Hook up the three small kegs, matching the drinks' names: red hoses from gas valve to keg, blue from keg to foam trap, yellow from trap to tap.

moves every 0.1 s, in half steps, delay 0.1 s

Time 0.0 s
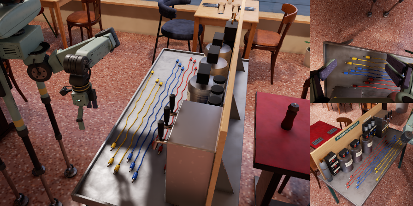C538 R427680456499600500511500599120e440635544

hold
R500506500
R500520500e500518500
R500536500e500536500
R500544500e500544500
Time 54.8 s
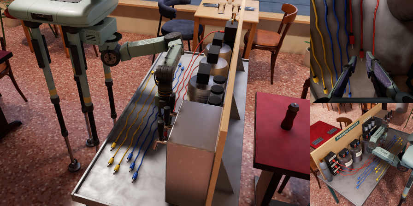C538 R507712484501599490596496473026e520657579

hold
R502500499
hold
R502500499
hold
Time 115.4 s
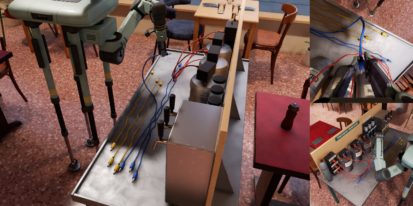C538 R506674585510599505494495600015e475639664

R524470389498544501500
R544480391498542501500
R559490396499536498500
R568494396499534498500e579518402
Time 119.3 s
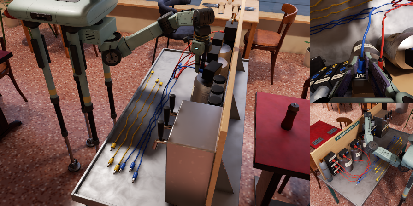C538 R546663525500600503555498583015e514638599

R523506498499500492500e496492506
R513506501497504493500
R502510504496504491500
R487514506495504489500
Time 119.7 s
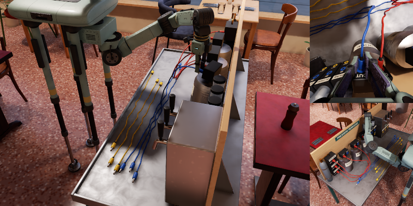C538 R547663525502600502557497582015e514637600

R481518506497502488500
R481516506497500488500
R487512506497498493500
R492506501499496498500
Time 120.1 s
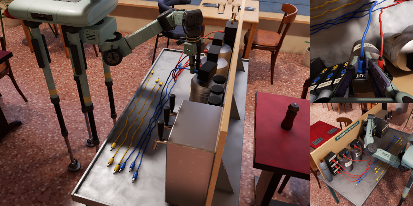C538 R541666527510599500557495582015e513637608

hold
R501500497500496500500
hold
hold
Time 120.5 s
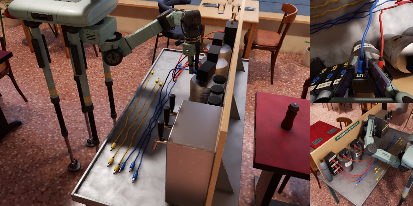C538 R540666527510600500555494583015e513637609

hold
R506502499499506498500
R513500499499510498500e499500503
R520496496499506503500e500498491
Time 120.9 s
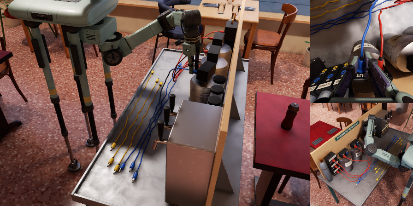C538 R540666527510599500557494582015e513638609

R529492492500504504500e502498480
R533490490502502505500
R532490488502500505500
R527492486501496502500
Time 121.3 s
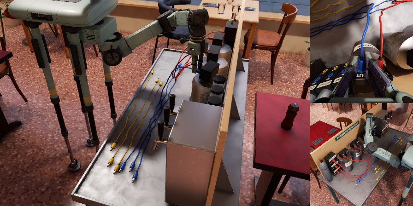C538 R544664526504600502559496581015e513637604

R521496482500490500500
R515500478499482498500
R507502475498478496500
R506502473498478496500
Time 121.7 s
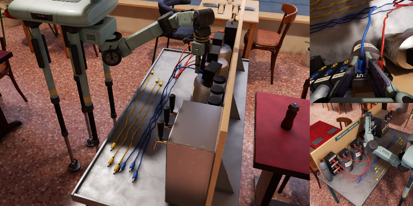C538 R546663523501600504552496585015e514637597

R507502477498480496500
R507502482498484496500
R508502488499490498500
R509502492499494498500
